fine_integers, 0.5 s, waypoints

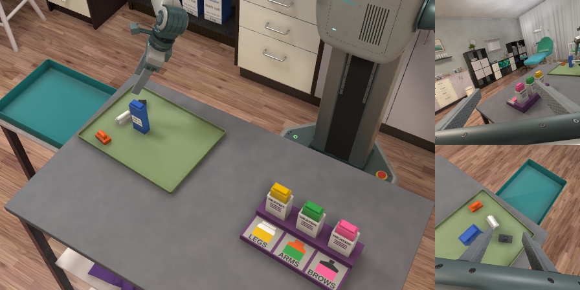R 510 -522 128, 24 -41 -88, -86 -52 0, 71. L 488 421 249, 75 -65 -7, -66 -74 -12, 128. Base. Camera 1344 289 1243, -53 -33 -78, -53 85 -1
51036,-52204,12753,24651,-13912,6227,7071,48781,42098,24877,18684,-8348,18238,12800,0,0,0

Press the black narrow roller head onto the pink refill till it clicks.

50959,-52274,2247,24671,-13909,6235,7071,48776,42080,24881,18677,-8349,18247,12800,0,-10,3
